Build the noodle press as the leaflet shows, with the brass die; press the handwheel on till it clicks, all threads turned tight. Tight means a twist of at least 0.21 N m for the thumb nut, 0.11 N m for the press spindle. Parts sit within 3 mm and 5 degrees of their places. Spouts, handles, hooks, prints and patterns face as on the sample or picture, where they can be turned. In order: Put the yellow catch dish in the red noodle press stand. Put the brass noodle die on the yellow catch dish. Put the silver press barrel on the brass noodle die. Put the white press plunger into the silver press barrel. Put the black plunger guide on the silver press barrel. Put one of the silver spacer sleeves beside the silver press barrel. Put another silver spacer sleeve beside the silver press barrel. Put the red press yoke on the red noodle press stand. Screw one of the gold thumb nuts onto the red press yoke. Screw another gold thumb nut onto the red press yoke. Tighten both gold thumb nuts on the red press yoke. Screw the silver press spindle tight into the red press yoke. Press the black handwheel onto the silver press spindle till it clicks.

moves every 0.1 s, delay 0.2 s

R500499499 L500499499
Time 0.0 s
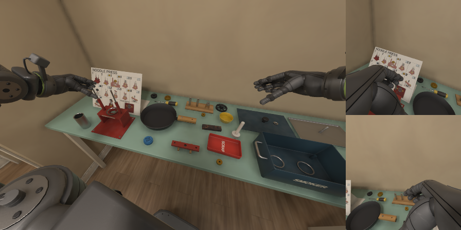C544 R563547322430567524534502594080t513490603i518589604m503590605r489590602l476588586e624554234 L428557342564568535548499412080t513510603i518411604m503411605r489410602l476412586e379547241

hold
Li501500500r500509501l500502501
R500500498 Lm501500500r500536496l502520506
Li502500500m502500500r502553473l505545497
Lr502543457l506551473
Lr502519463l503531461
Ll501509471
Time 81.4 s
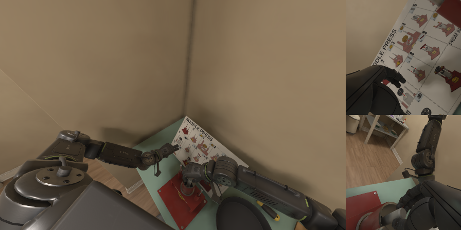C544 R519642293500600501407500537015t513524604i520552605m505551605r491536547l482535542e604597246 L499664338522587545419542459069t513502605i520420606m505420605r492466555l482467550e408592306

Rt500487500i500514500m500515500r500497503
Rt500483500i500517500m500518500r500499505l500498505
Rt500482500i500518500m500518500r500500504l500499502
Rt500487500i500514500m500513500r500500502l500500501
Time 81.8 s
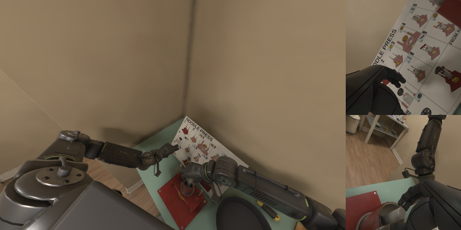C544 R519642293500600501407500537037t513514604i520564605m505564605r492534549l482534545e604597246 L499664338522587545419542459069t513502605i520420606m505420605r492466555l482467550e408592305

Rm500508500r500500502l501500501
hold
Rr500500502
Rr500500502l500500501
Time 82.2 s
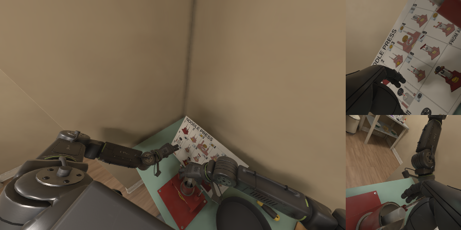C544 R519642293500600501407500537069t512498604i520580605m505580605r492534553l482533548e604597246 L499664338522587545419542459069t513502605i520420606m505420605r492466555l482467550e408592306

Rl500500501
R500496499l500500501
R500490499l500500501
R502478499502501500500l500500501
R505465499505503500500
R516457502508506499500
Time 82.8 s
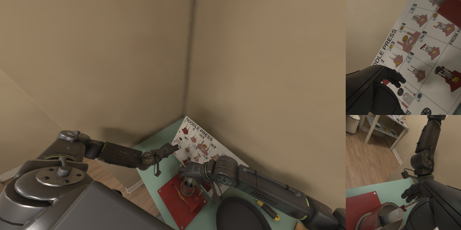C544 R519640293500600501407500537069t512498604i520580605m505580605r492534555l482533549e604597247 L499664338522587545419542459069t513502605i520420606m505420605r492466555l482467550e408592306

R531456506513509498500
R546460510515511498500
R557465512516512499500
R563471513516513500500
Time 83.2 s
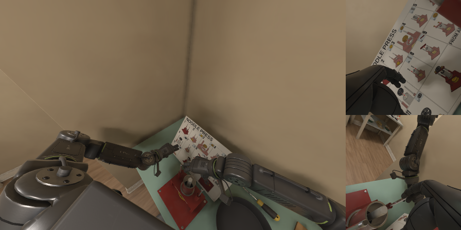C544 R525627294502599511410497544069t512498604i520580605m505580605r492534555l482533550e609592245 L499664338522587545419542459069t513502605i520420606m505420605r492466555l482467550e408592305

R566476514516513500500
R567482515516513501500
R569488515515514501500
R570495515514515503500
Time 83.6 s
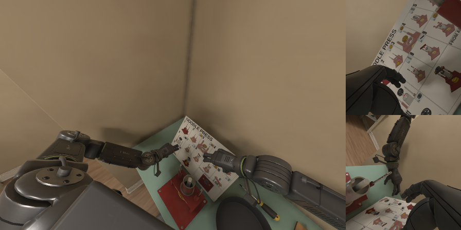C544 R545618300505596528417488555069t512498604i520580605m505580605r492534555l482533550e618583230 L499664338522587545419542459069t513502605i520420606m505420605r492466555l482467550e408592306

R570502514512516504500
R569510514510517505500
R567518514508518506500
R564527514505519508500
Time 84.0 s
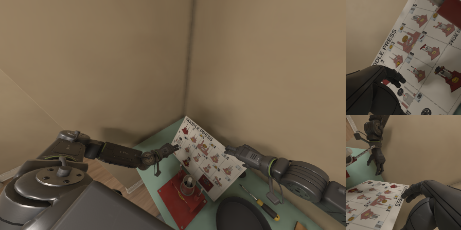C544 R568617306507591541428476565069t512498604i520580605m505580605r492534555l482533550e623576214 L499664338522587545419542459069t513502605i520420606m505420605r492466555l482467550e408592306

R559536513501519509500
R553544513497520510500
R547551513493520510500
R540557513490520510500e493523518
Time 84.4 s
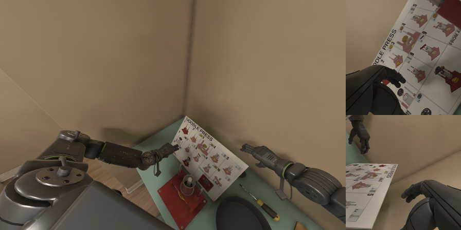C544 R588626311508590544445467577069t512498604i520580605m505580605r492534555l482533550e623575206 L499664338522587545419542459069t513502605i520420606m505420605r492466555l482467550e408592306

R533560513488520509500e491526523
R527563512486519508500
R522565512485518508500
R518567512484518507500
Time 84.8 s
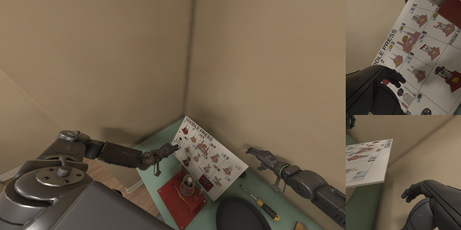C544 R602644315506594532468471590069t512498604i520580605m505580605r492534555l482533550e621582211 L498664338522587545419542459069t513502605i520420606m505420605r492466555l482467550e408592306

R514568512483518506500
R510568511483517505500
R506565509484515504500
R502556506487512503500
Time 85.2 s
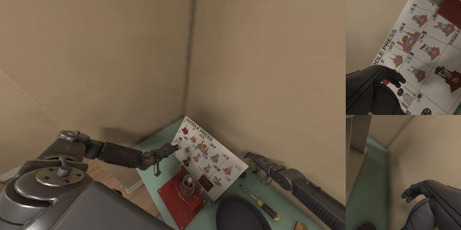C544 R608666318502599514488486598069t512498604i520580605m505580605r492534555l482533550e616591221 L498664338522587545419542459069t513502605i520420606m505420605r492466555l482467550e408592306

R499542503
R498527501
hold
hold
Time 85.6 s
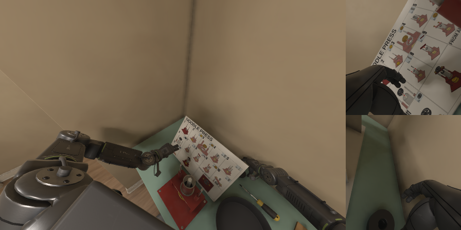C544 R610683319499600501501499600069t512498604i520580605m505580605r492534555l482533550e608599232 L498664338522587545419542459069t513502605i520420606m505420605r492466555l482467550e408592305

hold
hold
hold
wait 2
R498499499
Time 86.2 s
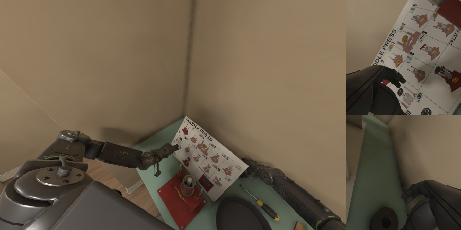C544 R610685320500600501501499600069t512498604i520580605m505580605r492534555l482533550e607601234 L498664338522587545419542459069t513502605i520420606m505420605r492466555l482467550e408592305

hold
R498499499
hold
hold
R499506497
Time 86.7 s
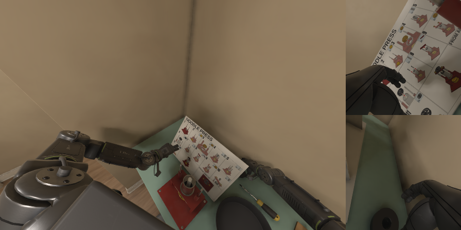C544 R609685320500600501501499600069t512498604i520580605m505580605r492534555l482533550e606601234 L499664338522587545419542459069t513502605i520420606m505420605r492466555l482467550e408592306

R499513495500501500500
R500520495
R500524495
R500524496
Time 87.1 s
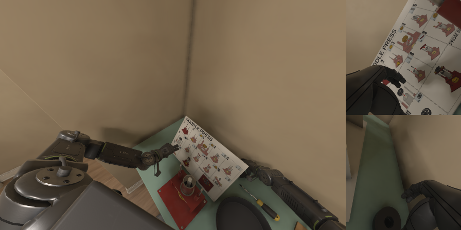C544 R609688319500600501502499600069t512498604i520580605m505580605r492534555l482533550e606602234 L498664338522587545419542459069t513502605i520420606m505420605r492466555l482467550e408592306

R500521497
R500513499
R500506499
hold
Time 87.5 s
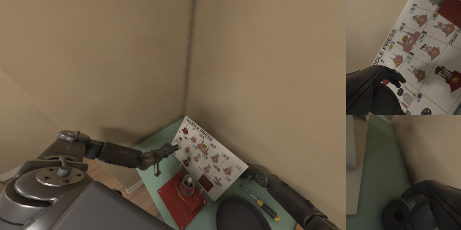C544 R609696318499600500502500600069t512498604i520580605m505580605r492534555l482533550e602605237 L499664338522587545419542459069t513502605i520420606m505420605r492466555l482467550e408592305

hold
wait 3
Rt500505500i500495500m500495500
hold
Rt500505500i500496500m500495500
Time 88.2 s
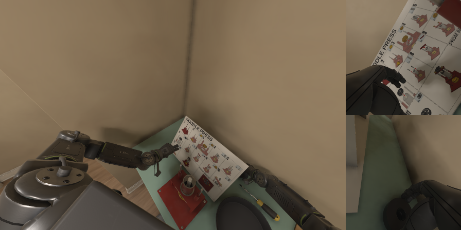C544 R609697318500600500502500600069t512498604i520580605m505580605r492534555l482533550e600606238 L498664338522587545419542459069t513502605i520420606m505420605r492466555l482467550e408592305

Rt500505500i500495500m500495500
Rt500505500m500495500
Rt500505500i500496500m500495500
Rt500500501i500495500m500499500
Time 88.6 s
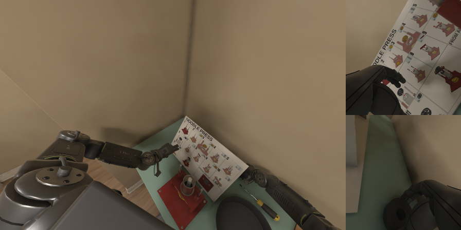C544 R609697318500600501502500600056t513505604i520573605m505573605r492534555l482533550e601606238 L499664338522587545419542459069t513502605i520420606m505420605r492466555l482467550e408592305

Rt500504500i500499500m500498500
Rt501513499i500496500m500495499r500500498l501500499
Rt501521498i500493500m500491499l501500498
Rt501521497i499491499m500490498r500500497
Rt501521497i499489499m500488498l500500498
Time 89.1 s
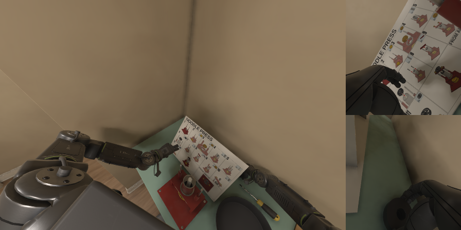C544 R609697318500600500502500600052t513507605i520572605m505572605r492534554l482533549e601606238 L499664338522587545419542459069t513502605i520420606m505420605r492466555l482467550e408592305

Rr500500498l500500498
Rr500500498
Rr500500498l501501498
hold
R499498499r500500498l500500498
R500492499
R500484498
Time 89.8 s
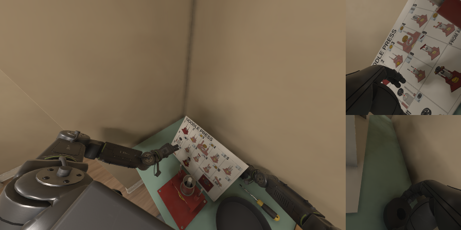C544 R609697318500600500502500600051t513508604i520571605m505571605r492534550l483534545e600606238 L499664338522587545419542459069t513502605i520420606m505420605r492466555l482467550e408592305

R499470494500496500500r500501498l500501499e523483484
R499457488500491500500
R498447477500486500500
R497441467500483500500
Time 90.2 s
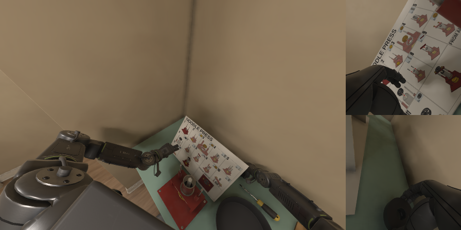C544 R610691318500600501500499600051t513508604i520571605m505571605r492534548l482534544e604603236 L499664338522587545419542459069t513502605i520420606m505420605r492466555l482467550e408592305

R495440460500482500500
R494440456500481501500r499501499l500501499
R492440455499480501500
R490441455499479501500
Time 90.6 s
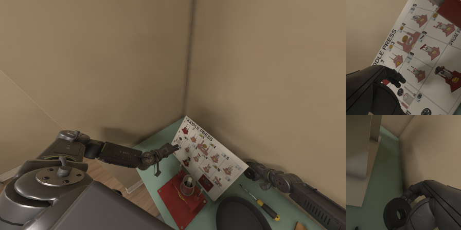C544 R609672308501600501483499598051t513508604i520571605m505571605r492535547l482535543e615592223 L498664338522587545419542459069t513502605i520420606m505420605r492466555l482467550e408592306

R486440457499478501500
R483440459500477501500
R477440463500476501500
R472441468500475501500
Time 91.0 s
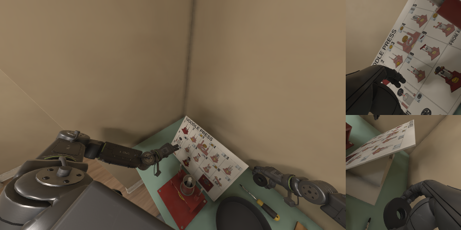C544 R606654294501600500461500592051t513508604i520571605m505571605r491535547l482535542e622578209 L498664338522587545419542459069t513502605i520420606m505420605r492466555l482467550e408592306

R464444475499475501500
R457447482499475501500
R449451490499475501500
R443457496499475501500
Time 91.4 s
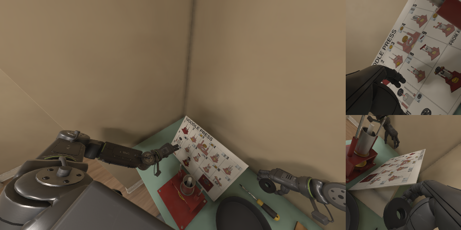C544 R597635285500600501438500578051t513508604i520571605m505571605r491535547l482535542e624568199 L499664338522587545419542459069t513502605i520420606m505420605r492466555l482467550e408592306

R437463502500476501500e503506528
R434470506500478500500e502511539
R431476509500480500500e500515549
R430481511500482500500e497518556
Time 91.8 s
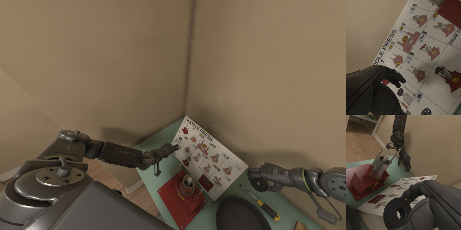C544 R579622284500600500419500559051t513508604i520571605m505571605r491535547l482535542e624567202 L499664338522587545419542459069t513502605i520420606m505420605r492466555l482467550e408592306

R429486511500483501500e492520561
R428491511500484501500e487520565
R427496510500485501500
R428501510500486500500
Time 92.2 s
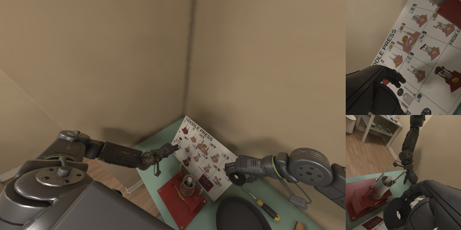C544 R557616288500600500409500541051t513508604i520571605m505571605r491535547l482535542e624572219 L499664338522587545419542459069t513502605i520420606m505420605r492466555l482467550e408592306

R429507508501486500500
R431515506501486501500
R441526503501486501500
R454535502500488501500
